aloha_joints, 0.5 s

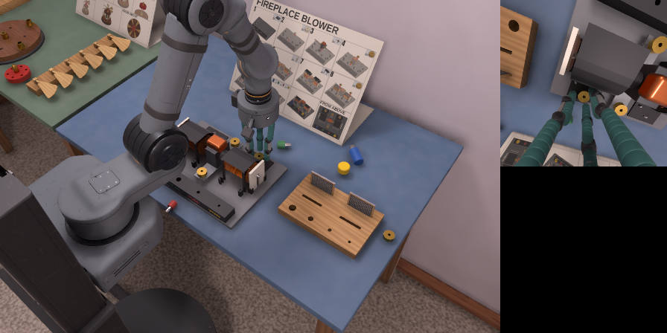R joints 11 0 22 131 -8 32 -83, 484 -81 48, -1 0 -100, -90 44 1, 31. Torso joints 685. Base. Camera -143 -593 940, 49 43 -76, 63 -78 -3
[0.188, -0.003, 0.385, 2.286, -0.145, 0.554, -1.443, 0.24, 0.685, 0.000, 0.000, 0.000]

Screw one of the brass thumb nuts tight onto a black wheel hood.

[0.262, -0.121, 0.424, 2.298, -0.136, 0.492, -1.886, 0.14, 0.685, 0.000, 0.000, 0.000]
